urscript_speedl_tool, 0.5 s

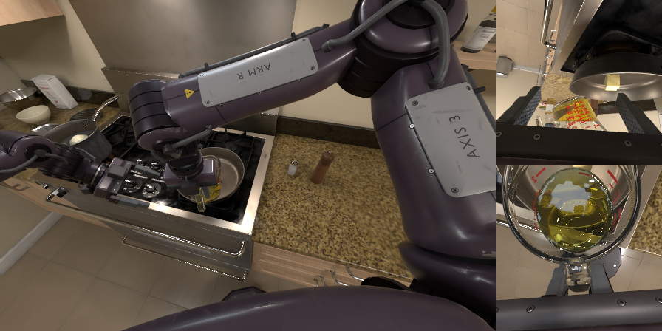R -130 407 249, 0 100 6, 99 0 11, 23. L -306 452 295, 76 64 5, -7 0 100, 100. Base. Head -10 49. Camera 1544, 0 75 66, 100 0 0

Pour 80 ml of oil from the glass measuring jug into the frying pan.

speedl(in_tool([0.008, 0.000, -0.027, 0.00, -0.39, 0.00]), a=5) # right
rq_move(255) # right
speedl(in_tool([0.000, 0.000, 0.000, 0.00, 0.00, 0.00]), a=5) # left
rq_move(22) # left
set_base([0.000, 0.000, 0.000])
set_head([0.00, 0.00])
